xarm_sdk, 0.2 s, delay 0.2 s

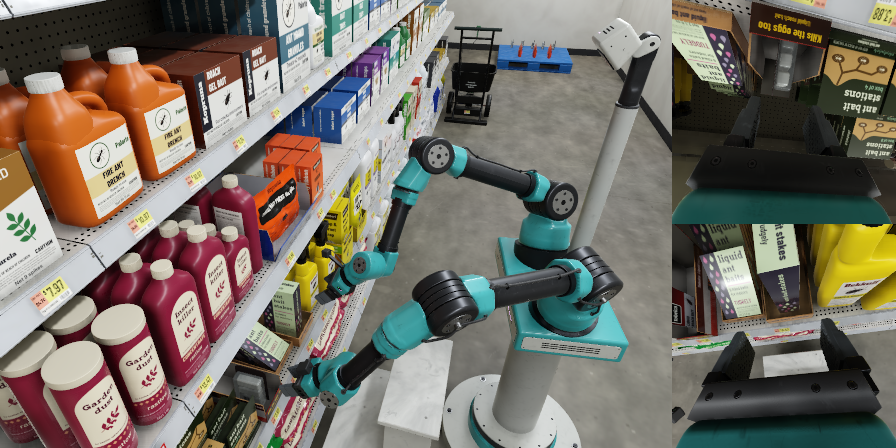R 727 115 225, 72 -10 -69, -13 -99 0, 82. L 773 417 144, 86 -11 -50, 13 99 1, 54. Camera 492 1219 1212, 15 -83 -54, -99 -17 -1
right.set_servo_cartesian([727.1, 114.6, 225.2, 179.6, -46.3, -7.5])
right.set_gripper_position(744)
left.set_servo_cartesian([773.0, 417.5, 143.8, 179.0, 59.7, 171.5])
left.set_gripper_position(492)

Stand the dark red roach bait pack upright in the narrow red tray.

right.set_servo_cartesian([727.0, 114.7, 225.2, 179.6, -46.5, -7.5])
left.set_servo_cartesian([766.4, 417.4, 144.3, 179.1, 59.7, 171.5])
